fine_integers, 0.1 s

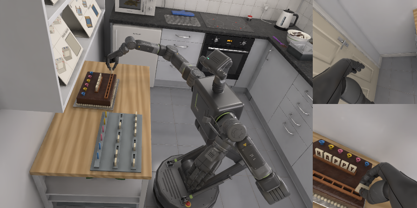R 528 -540 132, 12 20 -97, 94 -33 5, 3, tips 14 39 124, 23 56 125, 7 57 125, -10 43 56, -22 42 51. L 342 431 259, 0 -1 -100, -91 -42 0, 96, tips 15 12 123, 21 -106 124, 4 -106 125, -13 -107 122, -28 -104 102. Base. Camera 726 831 999, -30 -71 -64, -95 28 12
52837,-54017,13202,-24632,-17626,-3318,301,1424,3883,12415,2343,5642,12550,693,5727,12463,-1049,4264,5567,-2210,4205,5080,34204,43104,25917,26433,-16857,83,9600,1508,1202,12308,2109,-10565,12424,400,-10619,12530,-1253,-10691,12154,-2813,-10436,10222,0,0,0

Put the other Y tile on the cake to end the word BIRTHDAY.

52795,-53979,11413,-24673,-17573,-3404,0,1567,5284,11917,2198,4882,12284,623,5042,12125,-1070,4289,5538,-2154,4161,5107,34232,43111,25906,26421,-16848,86,9600,1507,1202,12308,2109,-10565,12424,400,-10619,12530,-1253,-10691,12154,-2813,-10436,10222,-5,-10,2
